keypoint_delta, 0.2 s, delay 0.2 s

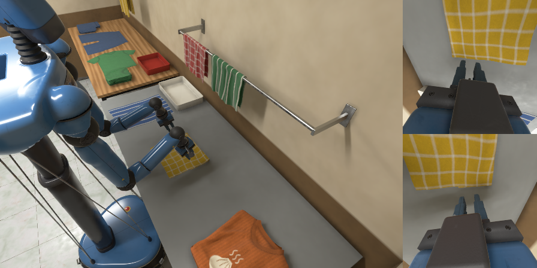R -74 1006 863, 23 95 20, 71 -30 63, 22. L -199 1006 1083, 30 95 10, -90 31 -30, 22. Base. Camera 1133, -1 70 72, 100 1 0

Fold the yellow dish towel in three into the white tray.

R500522500 L500522501 B500500500
